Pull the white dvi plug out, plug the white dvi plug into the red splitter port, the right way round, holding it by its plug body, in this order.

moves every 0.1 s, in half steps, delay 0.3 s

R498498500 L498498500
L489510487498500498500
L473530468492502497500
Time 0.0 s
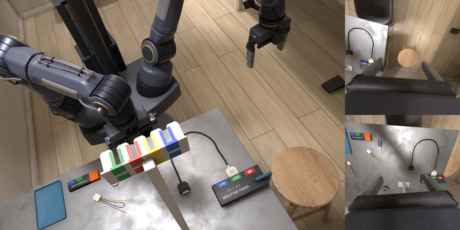C555 R451669342500600500586500551110e381605378 L551665410500600500586500551110e492607463

L459548449487504493500
L450560436485506491500
L447566428483506491500
L447566426483506491500
L447568426483504491500
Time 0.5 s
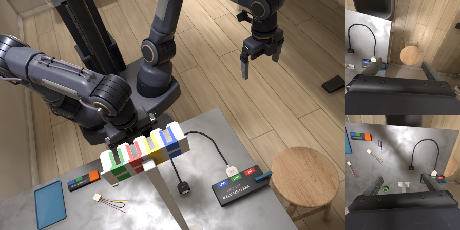C555 R451669342500600500586500551110e381605378 L544675401504600493588500548110e491606464

L447566428483504493500
L447570428481506494500
L451570428481506492500
L451572426483504491500
L453572426483504491500
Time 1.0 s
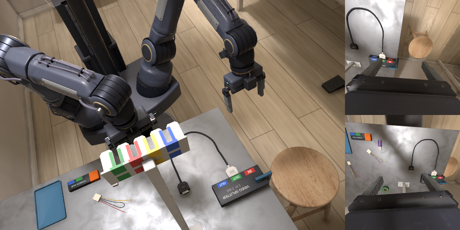C555 R451669342500600500586500551110e381605378 L530693381510597478590501544110e492607460

L455572428483506491500
L460574429483506491500
L466572433483506491500
L472570438483504491500
L484558451487504493500
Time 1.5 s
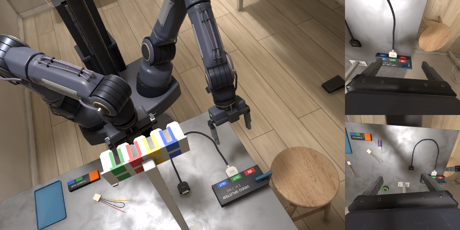C555 R451669342500600500586500551110e381605378 L519712362515592463592501540110e497610444

L493544465490502495500
L500526480
hold
hold
L500498502
